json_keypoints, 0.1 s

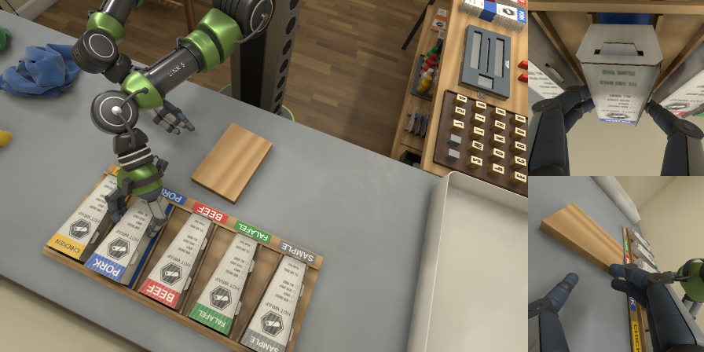R 483 180 86, 11 94 -32, 62 19 76, 45, tips 0 -63 144, 12 -1 140, -12 0 140. L 714 268 67, 55 8 -83, -15 99 -1, 61, tips 0 42 145, 12 -35 146, -12 -36 146. Base. Camera 722 564 676, -40 -21 -89, -59 80 7
{"right": {"points": [470.7, 67.6, 125.2, 463.2, 174.2, 61.6, 503.7, 186.7, 111.1], "thumb": [0.0, -62.7, 144.4], "index": [11.5, -0.6, 140.4], "middle": [-11.5, -0.3, 140.4]}, "left": {"points": [647.3, 258.3, 166.3, 707.6, 307.6, 66.5, 719.6, 227.9, 66.9], "thumb": [0.0, 42.2, 145.0], "index": [11.5, -35.2, 146.1], "middle": [-11.5, -35.6, 146.0]}, "base": [0.0, 0.0, 0.000]}

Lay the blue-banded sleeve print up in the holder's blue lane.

{"right": {"points": [470.7, 67.9, 125.1, 463.8, 174.6, 62.2, 503.2, 186.7, 110.2], "thumb": [0.0, -39.7, 145.4], "index": [11.5, 19.4, 145.4], "middle": [-11.5, 19.7, 145.4]}, "left": {"points": [644.8, 253.3, 162.2, 706.2, 295.3, 62.5, 716.1, 230.3, 62.8], "thumb": [0.0, 22.2, 141.6], "index": [11.5, -18.7, 143.0], "middle": [-11.5, -19.0, 142.8]}, "base": [0.1, 0.0, 0.000]}
